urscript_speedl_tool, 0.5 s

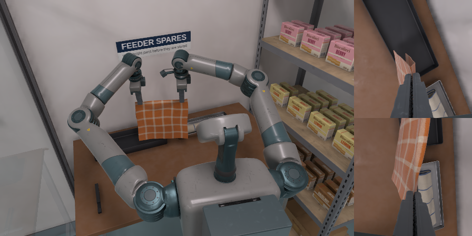R -6 697 1184, -1 96 28, -3 -28 96, 2. L -225 698 1178, -1 96 28, -2 -28 96, 2. Base. Camera 1024, -3 57 82, 100 4 0

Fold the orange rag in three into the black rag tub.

speedl(in_tool([0.002, 0.003, 0.004, 0.00, 0.00, 0.00]), a=5) # right
rq_move(249) # right
speedl(in_tool([0.002, 0.003, 0.003, 0.00, 0.00, 0.00]), a=5) # left
rq_move(249) # left
set_base([0.149, -0.006, 0.463])
